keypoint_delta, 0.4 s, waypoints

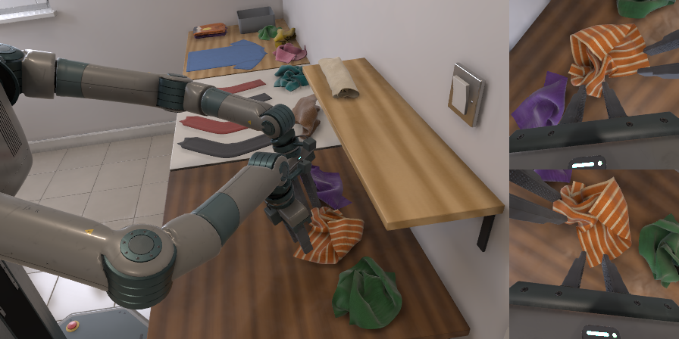R 35 731 736, 24 96 13, 49 0 -87, 36. L 72 728 860, 27 94 -21, -60 0 -80, 36. Base. Camera 1528, -6 56 82, 99 11 0

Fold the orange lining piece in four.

R502520502500500498498500497 L502522497504501505498500498 B500500500
